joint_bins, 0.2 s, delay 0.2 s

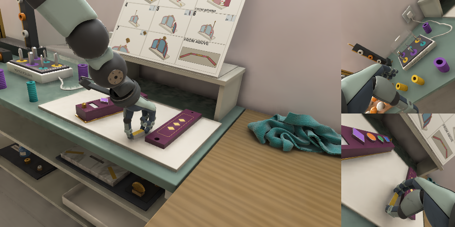R joints 157 14 -40 121 -17 3 -16, 430 -443 785, -1 1 -100, 94 -35 -1, 35, tips 13 16 105, 20 63 105, 5 63 105, -8 34 55. L joints 170 -16 -27 116 -32 -20 3, 485 241 932, 0 0 -100, -100 0 0, 81, tips 13 10 103, 18 -89 104, 3 -89 105, -11 -90 102. Torso joints 512. Base. Camera -48 -674 1096, 86 27 -43, 34 -94 9

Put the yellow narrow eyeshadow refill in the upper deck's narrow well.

130 127 128 128 128 126 128 59 128 129 128 128 127 128 128 127 128 128 128 127 128 128 128 128 128 128 128 255 128 128 128 128 128 128 128 128 128 128 128 128 128 128 128 128
